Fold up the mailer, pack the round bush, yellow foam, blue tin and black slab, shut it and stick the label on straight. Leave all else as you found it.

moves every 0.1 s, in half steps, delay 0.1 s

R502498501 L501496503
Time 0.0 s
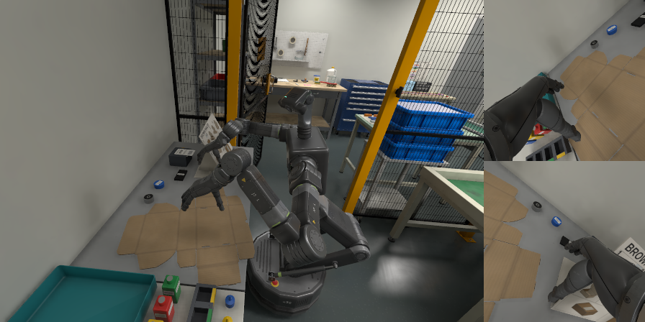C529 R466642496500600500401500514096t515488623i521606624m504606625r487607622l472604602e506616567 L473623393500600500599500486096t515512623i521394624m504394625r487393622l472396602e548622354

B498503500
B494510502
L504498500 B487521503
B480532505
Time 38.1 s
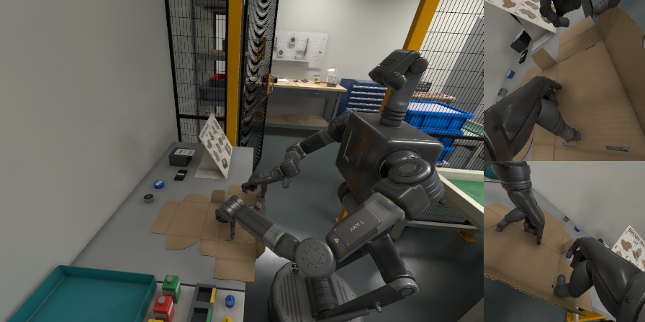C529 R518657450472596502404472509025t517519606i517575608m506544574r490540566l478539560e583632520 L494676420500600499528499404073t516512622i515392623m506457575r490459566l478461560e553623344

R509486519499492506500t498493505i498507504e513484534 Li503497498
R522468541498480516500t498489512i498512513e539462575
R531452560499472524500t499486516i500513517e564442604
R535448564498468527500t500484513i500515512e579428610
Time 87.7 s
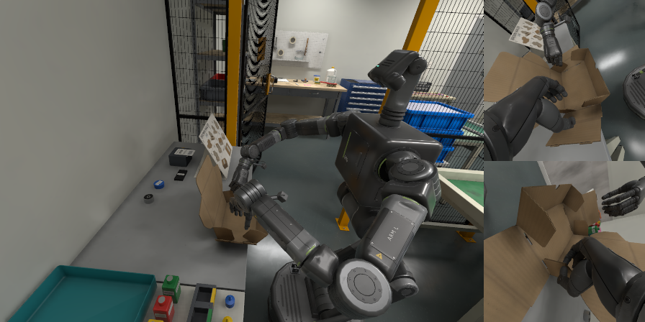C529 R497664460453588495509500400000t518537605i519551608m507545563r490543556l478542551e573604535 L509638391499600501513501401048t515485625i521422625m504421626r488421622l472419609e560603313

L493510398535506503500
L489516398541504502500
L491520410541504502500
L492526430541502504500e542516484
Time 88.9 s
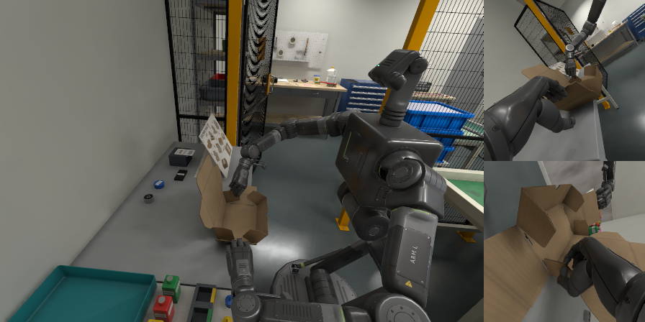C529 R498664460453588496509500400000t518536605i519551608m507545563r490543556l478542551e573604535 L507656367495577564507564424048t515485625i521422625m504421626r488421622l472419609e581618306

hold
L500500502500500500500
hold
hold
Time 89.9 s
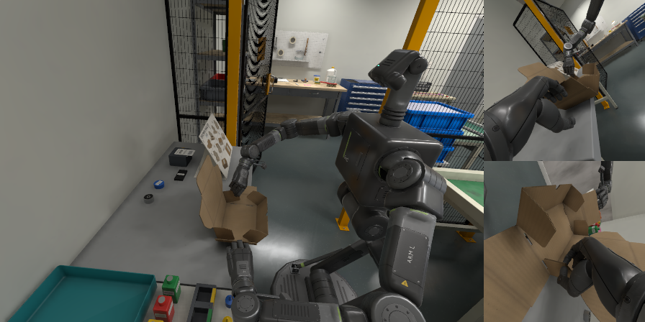C529 R498664460453588496509500400000t518536605i519550608m507545563r490543556l478542551e573604535 L507659368495577564507564424048t515485625i521422625m504421626r488421622l472419609e581620308

hold
hold
R506512501 L507500509498492500500t500506500i500495501m500495500r500495500l501497500e516494486
R512514500 L512504514496482501500t500511500i500489501m500489500r500489500l500490499e533492475
R516516502 L519506519496478499500t500516500i500485500m500484500r500485500l500486497
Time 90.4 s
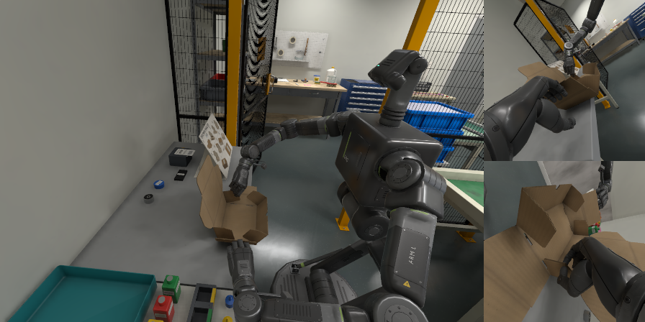C529 R498664460453588495509500400000t518536605i519550608m507545563r490543556l478542551e573604535 L508659369493577563509564423054t515488625i521419626m504419626r488418622l472417609e582619307

R516516502502502498500 L517504520498476498500t500517500i500483500m500483500r500483500l500485495
R514516500 L517504520496476499500t500517498i500484498m500482499r500483500l500486494
R514516500500502498500 L517504522496476501500t500517495i500484495m500482496r500483497l500489494
L518498528496472501500t500517493i500482491m500483494r500484493l500486491
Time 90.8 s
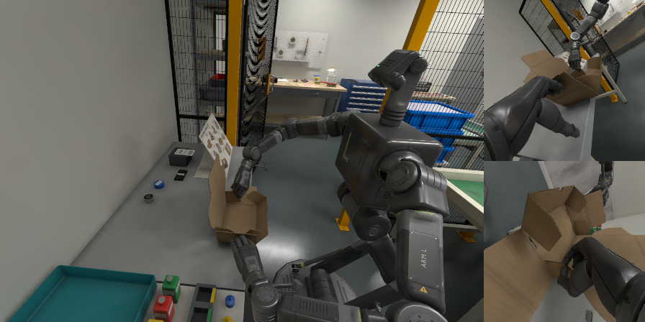C529 R500666460453588496508500400000t518536605i519550608m507545563r490543556l478542551e574605536 L511660373483579558523561424096t515511623i521397625m504394625r488394622l472396602e591618301

L522494537496466499500t499512494i500484491m500488494r500488493
L525488545493462497500t500507496i500486490
L525486549493462497500i500492491l499496497
L521488546496466499500
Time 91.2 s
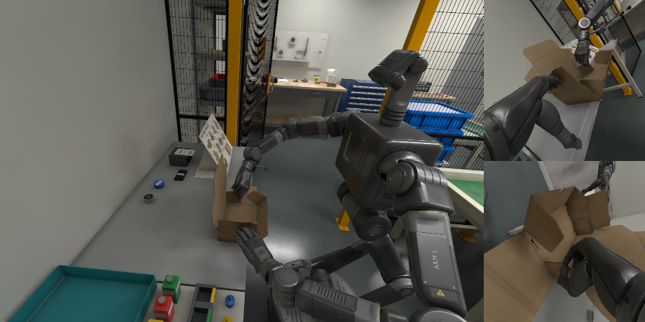C529 R501666460453588496507500400000t518536606i519550608m507545563r490543556l478542551e574605536 L515659380471582550542558430096t515523617i521381615m504382619r488382615l472386596e598613296

L514490542498472500500i500497497l500499499
L511490537498474500500i500499500
L511490537500474500500i500501502e442442492
L513494534498470498500i500502503e443454500
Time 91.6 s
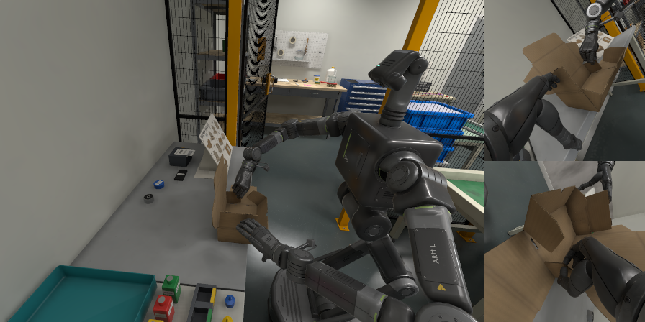C529 R501666460453588496507500400000t518536606i519550608m507545563r490543556l478542551e574605536 L517657387464582544553557437096t515524617i521379613m504382619r488382615l472386595e594607294

L516500538495468497500i500502503
L516504544495466495500i501502502
R502506500 L518506552495464495500i501502502
L518508556495462495500i502502502
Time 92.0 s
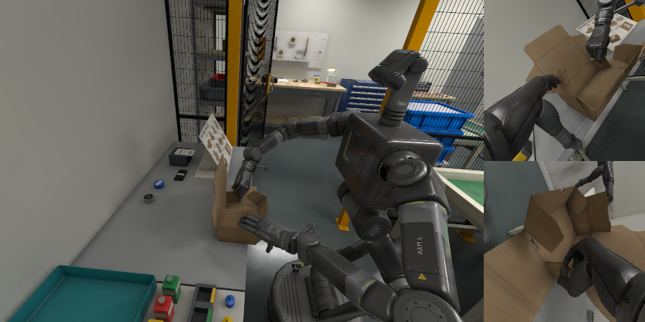C529 R501666460453588496508500400000t518536606i519550608m507545563r490543556l478542551e574605536 L519657394457584534567555450096t515524617i520381616m504382619r488382615l472385595e584602296

Rt500513494i504485487 L516510556495460495500i502502502
L514510557495460495500
L512510553495462495500
L507506535497476496500i503500500
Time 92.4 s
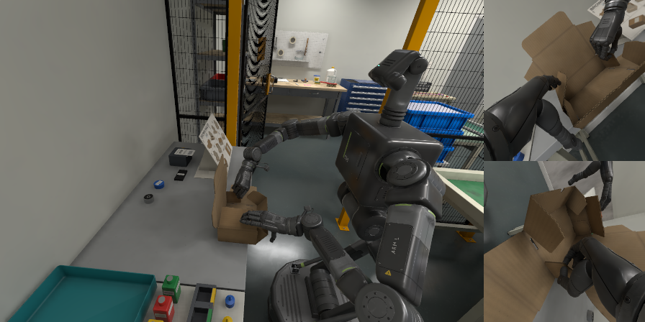C529 R501666460453588496507500400000t518536606i519550608m507545563r490543556l478542551e574605536 L522659403452586520580551468096t515523617i520384618m504382619r488382615l472385595e576614306

hold
L501502504500498498500
Li503500500
hold
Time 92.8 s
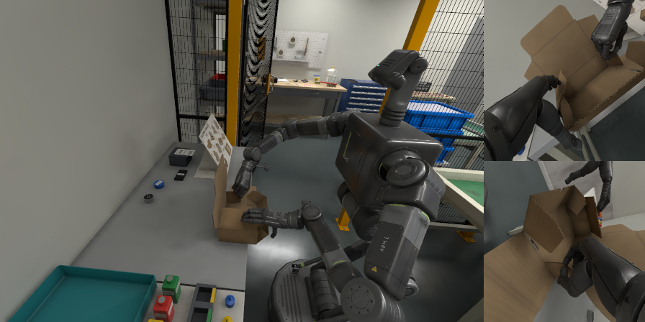C529 R501666460453588496507500400000t518536606i519550608m507545563r490543556l478542551e574605536 L523659406452587515583550475096t515523617i520383618m504382619r488382615l472385595e574621313

hold
Lt489500500i503501501
Lt490490505
Lt494483506
Lt501478506
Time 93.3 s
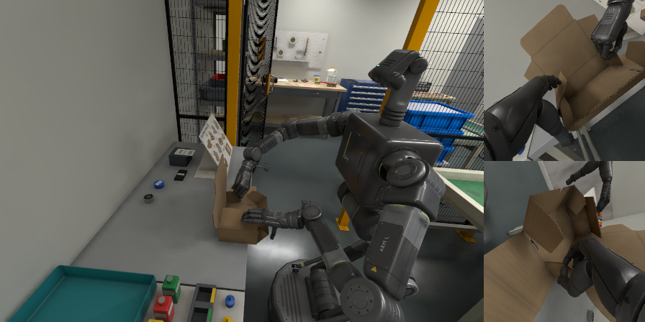C529 R501666460453588496507500400000t518536606i519550608m507545563r490543556l478542551e574605536 L523659406452587515583550475096t506519619i521383618m504382619r488382615l472385595e573621313

Lt505468505
Lt504462504
Lt499471502
Lt496487501i503503501
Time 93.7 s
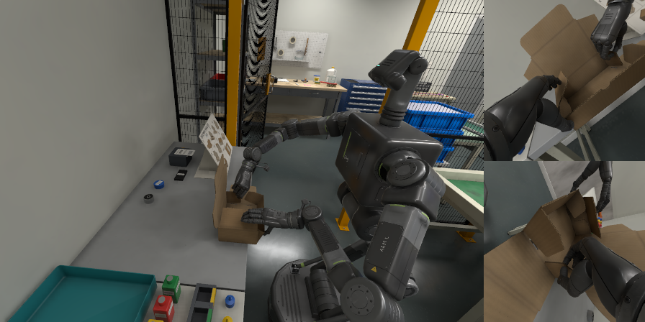C529 R501666460453588496507500400000t518536606i519550608m507545563r490543556l478542551e574605536 L523659406453587515583550475086t509483626i522383618m504382619r488382615l472385595e573621313

Lt495500500i504503501
Lt496504500i504502501
Li503497499
hold
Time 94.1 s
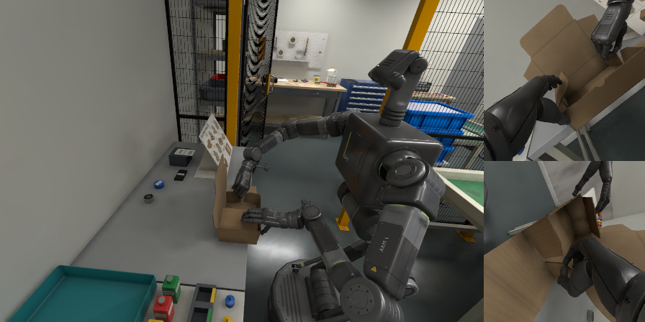C529 R501666460453588496507500400000t518536606i519550608m507545563r490543556l478542551e574605536 L523659406453587515583550475083t504480627i524384618m504382619r488382615l472385595e573621314

Lt499493500
Lt499488499
Lt499487499
Lt500491499i502502501
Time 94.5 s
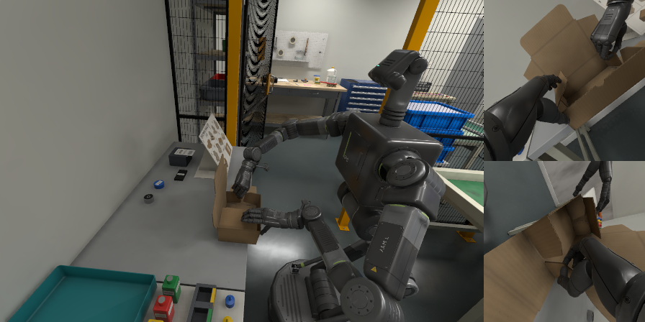C529 R501666460453588496507500400000t518536606i519550608m507545563r490543556l478542551e574605536 L523659406453587515583550475079t502474626i524379616m504382619r488382615l472385595e574621313

Lt500496500
Lt500498500
Lt500499500i500501500
Lt500501500i500499500
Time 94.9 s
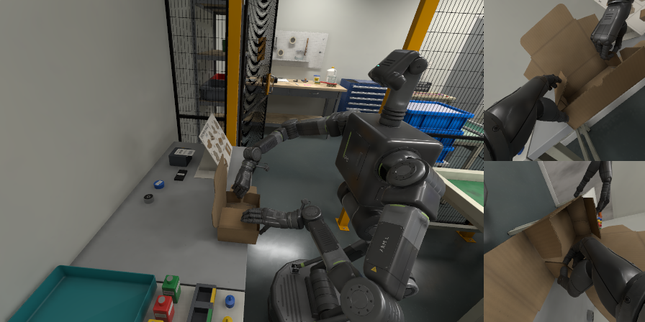C529 R501666460453588496507500400000t518536606i519550608m507545563r490543556l478542551e574605536 L523660406453587515583550475078t502474626i524380616m504382619r488382615l472385595e574621313

Lt500501500i500498499m500498499r500498499l500499499
Lt500502500i501498498m500497498r500497498l500498498
Lt500503499i501497497m500496497r500496497l500497497
Lt503503498i501495495m500494495r500494495l499495495
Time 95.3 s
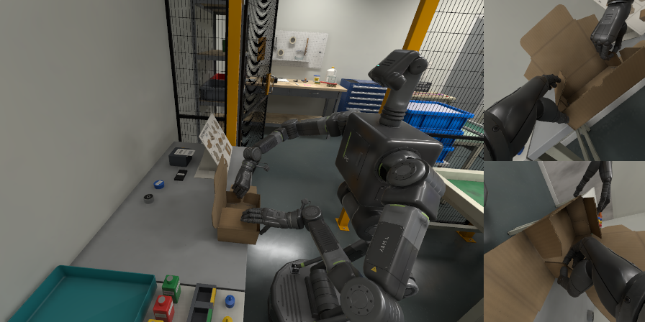C529 R501666460453588496507500400000t518536606i519550608m507545563r490543556l478542551e574605536 L523659406453587515583550475082t502476626i523377614m504380617r487380613l472384593e574621313

Lt508506497i499491491m500490491r500492493l498492491
Lt510513498i498491491r500492493l498493492
Lt508521499i498494492
L498500498498502500500t505525500
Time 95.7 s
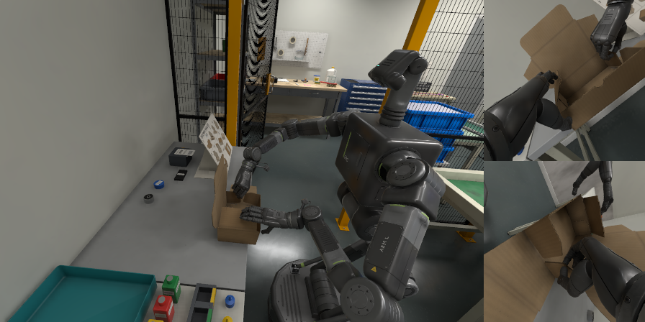C529 R501666460453588496507500400000t518536606i519550608m507545563r490543556l478542551e574605536 L523659406453587516583550474096t512488624i520367604m504370608r487370605l470376584e574621313

L497500490500516502500t503528497i500500499
L493500481501530504500t502526492i501501501
L492498473503540504500i502501502
L492498473503542504500i502502503
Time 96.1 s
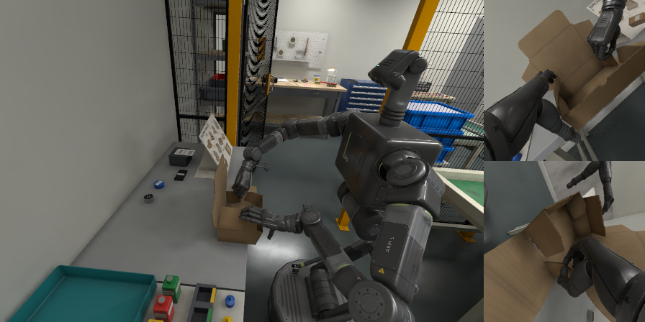C529 R501666460453588496507500400000t518536606i519550608m507545563r490543556l478542551e574605536 L522660404453586521578551465096t515518620i520367602m504369608r487369604l469375584e575617309

L492500473503542504500i502503503
L490500475503542504500i501503504
L486498476503542504500i501503503
L485496478504542501500i501503503
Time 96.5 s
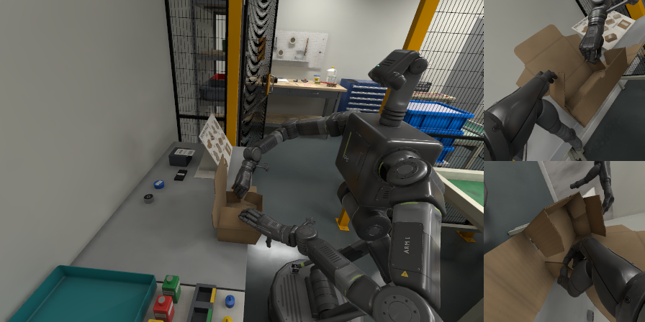C529 R501666460453588496507500400000t518536606i519550608m507545563r490543556l478542551e574605536 L520659400459584535564554445096t515523616i521368605m504369608r487369604l469375584e579607300

L483498480504542501500
L483500480502544502500i501503502
L483502478500544502500
L483498478500540500500
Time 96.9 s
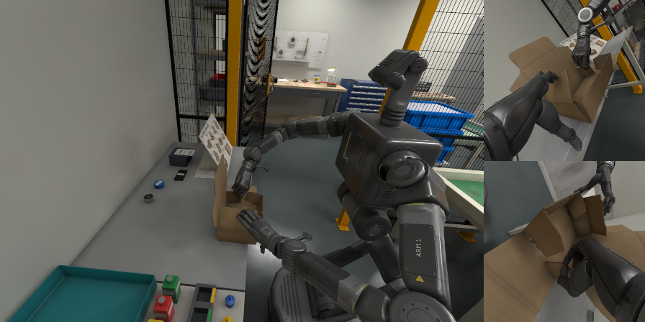C529 R501666460453588496507500400000t518536606i519550608m507545563r490543556l478542551e574605536 L517659395471583548543556429096t515523616i522371608m504369608r487369604l469375584e586608298

L488494484497532496500i500501501
L490488489491524495500
L499484494480510491500i500499500
L504480497472498488500
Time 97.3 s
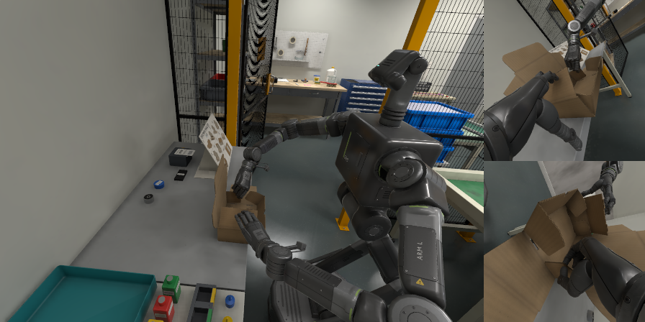C529 R501666460453588496507500400000t518536606i519550608m507545563r490543556l478542551e574605536 L515658393481585549531553421096t515523616i521372608m504369608r487369604l469375584e585609299

L508480501472488488500
L509486505480484491500i500500499m500501501e463424493
L511490505485484492500i499500499m500503502r500501501l500501502e473446498
L511492508489484494500m500504503r500503503l501502503
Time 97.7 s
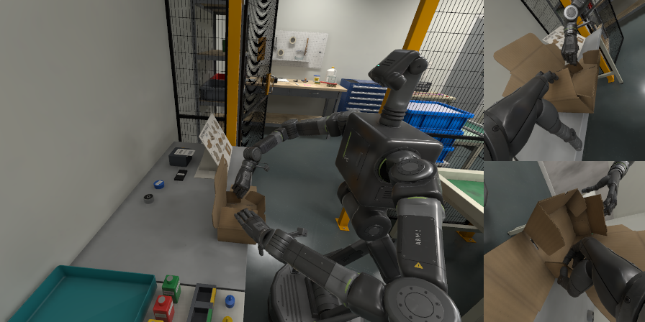C529 R501666460453588496507500400000t518536606i519550608m507545563r490543556l478542551e574605536 L517656392484593532542536417096t515523616i521371607m504370609r487369604l469375584e575592297

L512496512493480495500i500499500m500504504r500504504l501503504
L510498515498478498500i500499500m500504504r500504504l501504504
L510498517498474498500m500504504r500504504l501504504e527558504
L513498518496468499500m500505504r500504503l501504504
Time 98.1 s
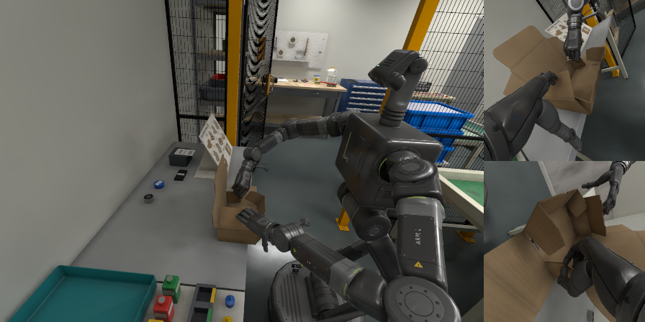C529 R501666460453588496507500400000t518536606i519550608m507545563r490543556l478542551e574605536 L519655394483595528552533421096t515523616i520370607m504375613r487374609l471379589e576594297

L517500522495462497500i501500500m500505503r500505503l501503503
L518500524496460499500t501501500m500505503r500505503l501503504
L516502526498460500500t502501500m500504503r500505504l500503503
L512506527501460508500
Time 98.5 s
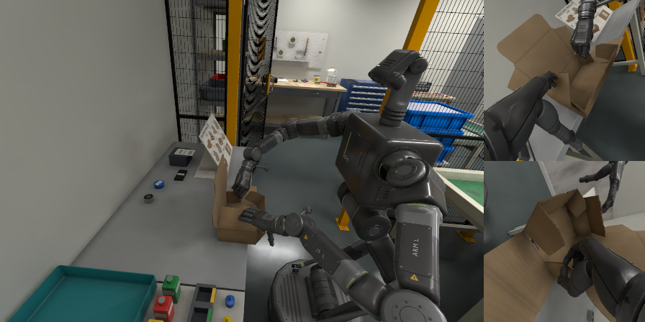C529 R501666460453588496507500400000t518536606i519550608m507545563r490543556l478542551e574605536 L522655398478595521570530436096t516523617i521370607m504381617r488379613l472383592e581607299

L508512527506462513500t501500500i501500500l500501501
L506516529509464519500t499500500
L506518529509466519500m501500500
L506518529509466519500
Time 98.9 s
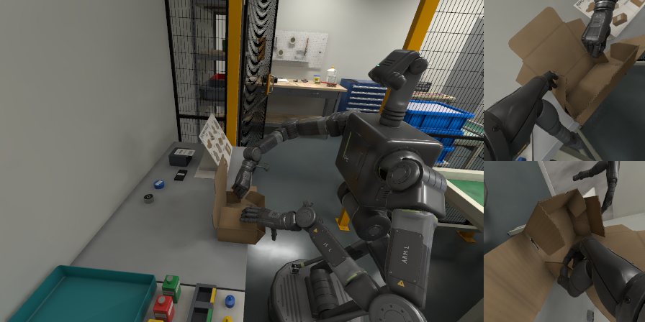C529 R501666460453588496507500400000t518536606i519550608m507545563r490543556l478542551e574605536 L523657403463591518582542460096t516523617i521370607m503383619r488382615l472385595e588626310

L506516529509466517500t499500500e537574563
L505512521506478511500
hold
L500504502498500500500m502501501
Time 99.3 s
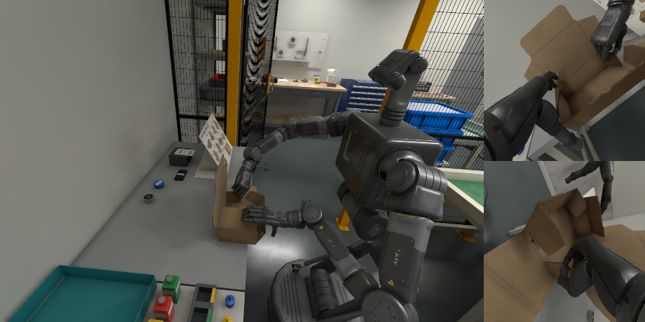C529 R501666460453588496507500400000t518536606i519550608m507545563r490543556l478542551e574605536 L523659407453587515583550475096t516523617i521370607m503382618r488382615l472385595e593636318

hold
hold
L500502502
hold
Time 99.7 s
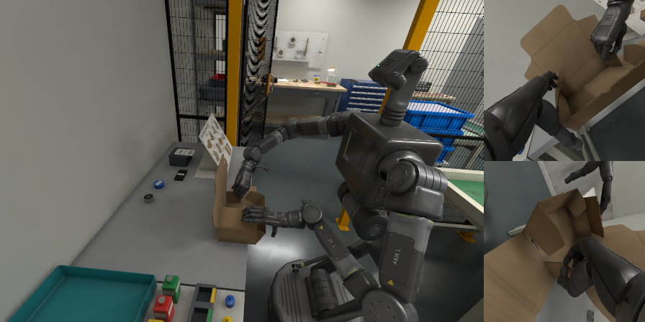C529 R501666460453588496507500400000t518536606i519550608m507545563r490543556l478542551e574605536 L523659407452587515583550475096t515523617i521370607m504382619r488382615l472385595e593636318

Lm502502500
hold
hold
Lm502503501
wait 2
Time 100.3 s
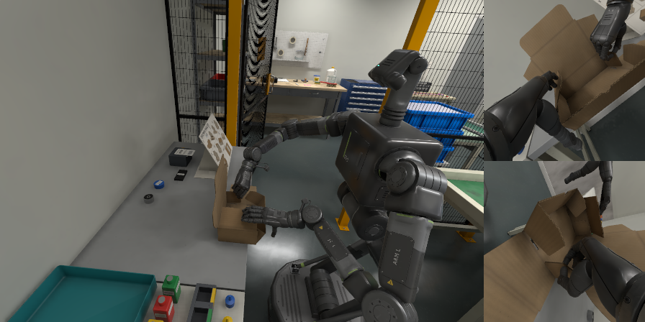C529 R501666460453588496507500400000t518536606i519550608m507545563r490543556l478542551e574605536 L523659407452587515583550475096t515523617i521370607m504382618r488382615l472385595e593636318

Lt490501500
Lt491491504
Lt494482506
Lt500476506
Lt503471506
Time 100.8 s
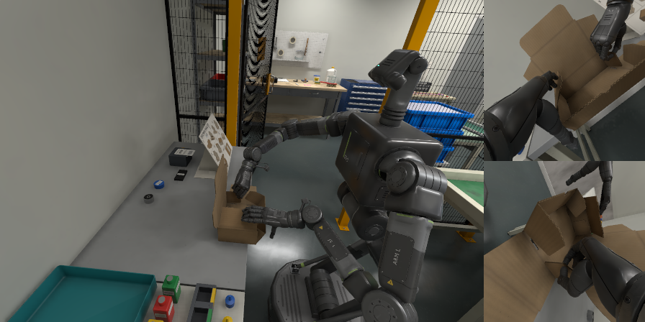C529 R501666460453588496507500400000t518536606i519550608m507545563r490543556l478542551e574605536 L523659407452587515583550475096t507516620i521370607m504382618r488382615l472385595e593636318

Lt503472505
hold
Lt497488500
Lt490497498
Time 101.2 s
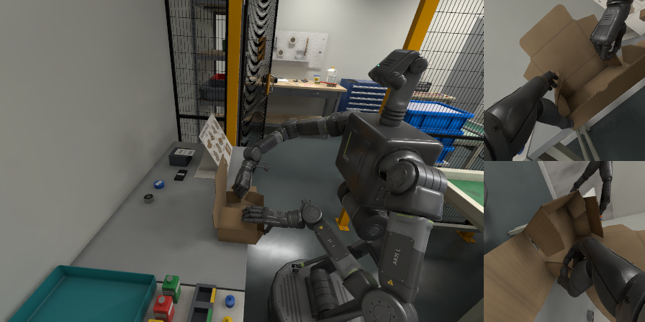C529 R501666460453588496507500400000t518536606i519550608m507545563r490543556l478542551e574605536 L523659407453587515583550475093t509484627i521370607m504382618r488382615l472385595e593636318

Lt487507496
Lt490509497
Lt494507497
hold
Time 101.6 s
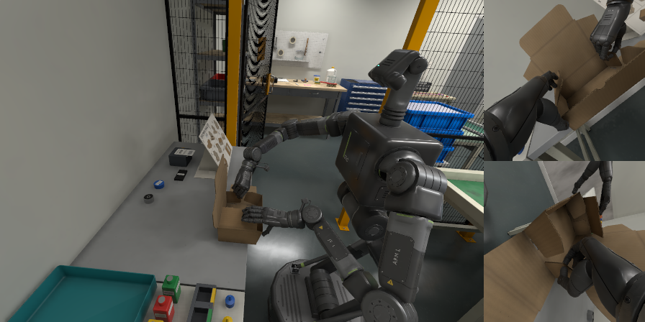C529 R501666460453588496507500400000t518536606i519550608m507545563r490543556l478542551e574605536 L523659407453587515583550475096t496489624i522370607m504382618r488382615l472385595e593636318

L497504505497504496500
L489512510494512487500t499501500
L484520512493520481500
L484524512493528481500
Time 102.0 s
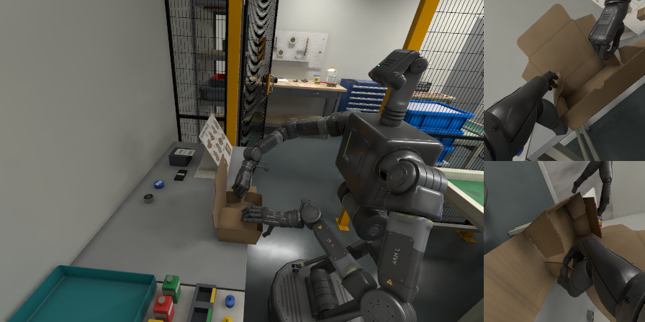C529 R501666460453588496507500400000t518536606i519550608m507545563r490543556l478542551e574605536 L523660407455588515584547472096t495491623i522370607m504383618r488382615l472385595e591636318

L487520508494524485500
hold
L496504501t499500500
L500504500
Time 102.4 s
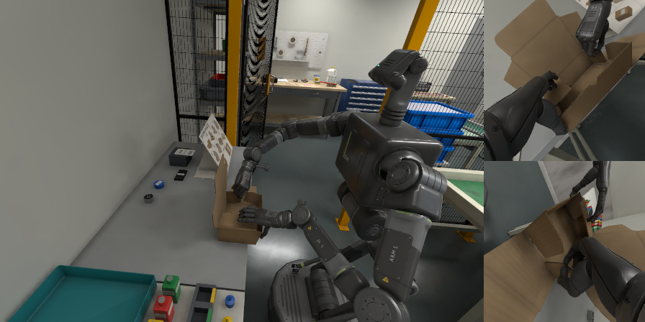C529 R501666460453588496507500400000t518536606i519550608m507545563r490543556l478542551e574605536 L521663409466592517583538459096t494493623i522370607m504382618r488382615l472385595e585631316

Lt499502499
L498502500t509515500i500503503m500501501
L496496499500496500500t521525497i500509508
L490488497500490502500i500513510
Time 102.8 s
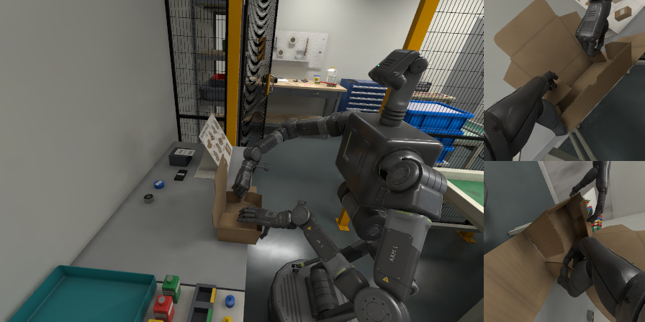C529 R501666460453588496507500400000t518536606i519550608m507545563r490543556l478542551e574605536 L521664409466592517583538459096t495497623i522370607m504382618r488382615l472385595e585631316

L487482496500484502500t511517494
L485480494503484504500t504509496
L487482496503484504500t501506497m499501500
L487484496501484504500i499501501
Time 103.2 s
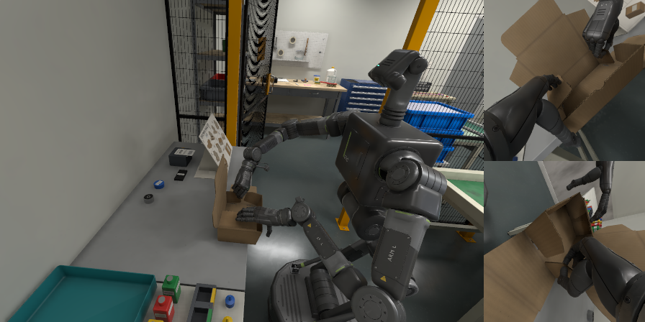C529 R501666460453588496507500400000t518536606i519550608m507545563r490543556l478542551e574605536 L518660408462591515585541467096t515522618i522383617m505383619r488382615l472385595e585634319

L484484498500488500500
L480484499500492498500
L478486499497494496500
L482490501497496494500e475494510
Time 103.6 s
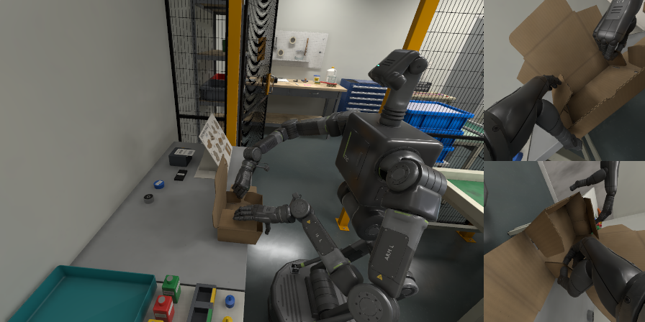C529 R501666460453588496507500400000t518536606i519550608m507545563r490543556l478542551e574605536 L516658408461591513587541473096t515523617i521383618m504383619r488382615l472385595e584635321

L482492501
L484496500500498498500
L486500500
L488500500500500498500i501500500
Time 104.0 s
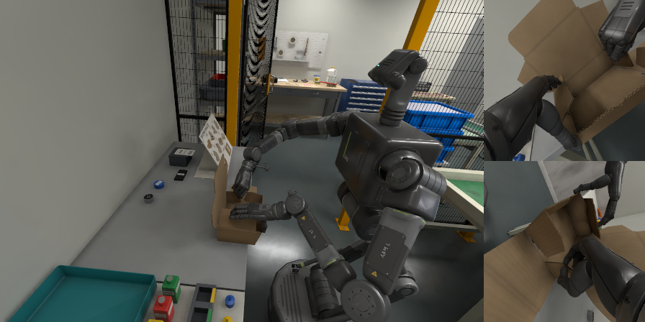C529 R501666460453588496507500400000t518536606i519550608m507545563r490543556l478542551e574605536 L512656408463592511589539475096t515524617i520383618m504383619r488382615l472385595e580634323

L490500499
Lt501499500
hold
hold
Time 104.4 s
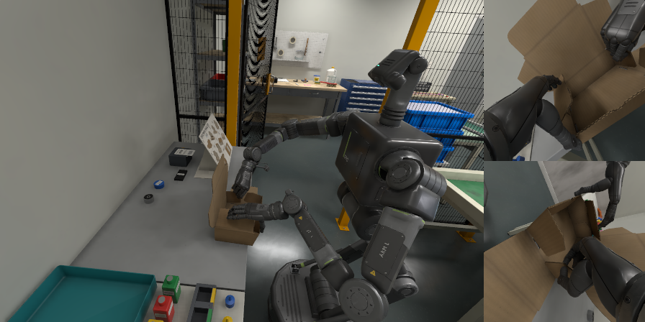C529 R501666460453588496507500400000t518536606i519550608m507545563r490543556l478542551e574605536 L510657408463593510589538475096t515524617i521383618m504383619r488382615l472385595e579634324

Lt505502500
Lt508500502
Lt509500502
Ri504484486 Lt507499501
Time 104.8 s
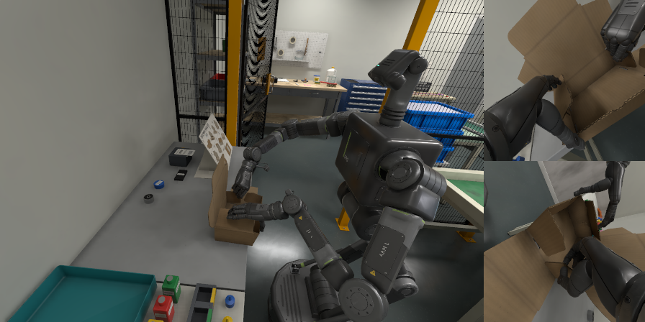C529 R501666460453588496507500400000t518536606i519550608m507545563r490543556l478542551e574605536 L510657408463592511589538475096t523524618i521383618m504383619r488382615l472385595e579634324

Lt501499500
Lt498500500
Lt496499501
Lt496500501
Lt498499500
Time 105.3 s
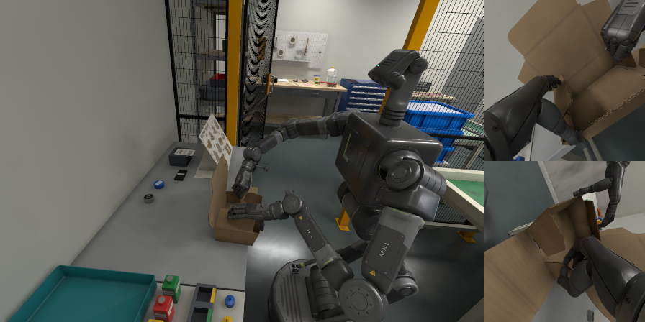C529 R501666460453588496507500400000t518536606i519550608m507545563r490543556l478542551e574605536 L510657408463592511589538475096t523524618i521383618m504383619r488382615l472385595e579634324

Lt499502499
hold
Lt498501499
Lt497500500
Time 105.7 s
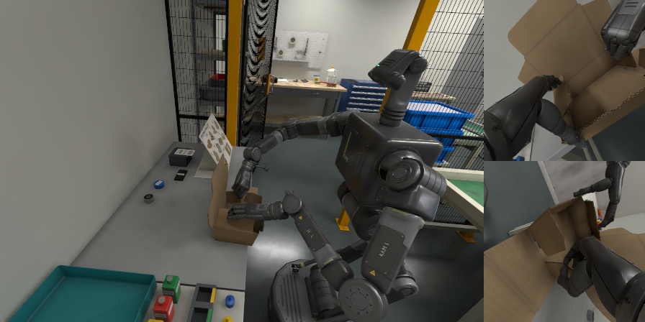C529 R501666460453588496507500400000t518536606i519550608m507545563r490543556l478542551e574605536 L510657408464593510589538475096t521523619i521383618m504383619r488382615l472385595e579634324

Lt497499500
hold
Lt502500500
L502500498t508501500
Lt509501500
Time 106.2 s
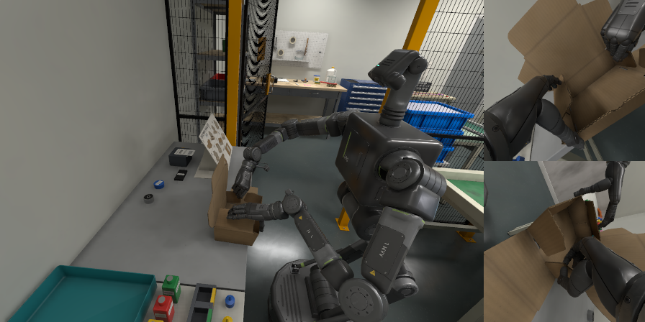C529 R501666460453588496507500400000t518536606i519550608m507545563r490543556l478542551e574605536 L510657408463593511589538475096t520524618i521383618m504383619r488382615l472385595e579634324

Lt499500500
Lt492500500
Lt486499499
L501496492500494502500t491499500
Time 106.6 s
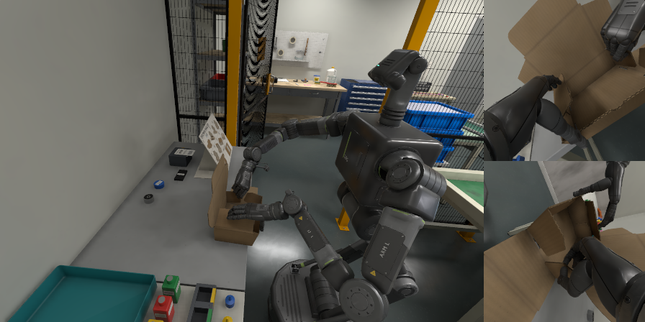C529 R501666460453588496507500400000t518536606i519550608m507545563r490543556l478542551e574605536 L510657408463592511589538475096t520523619i521383617m504383619r488382615l472385595e579634323

L499490478501486508500t499499500
L497490468502480512500t507501500
L495496464502482514500t509501500
L496500472502486512500t508501500
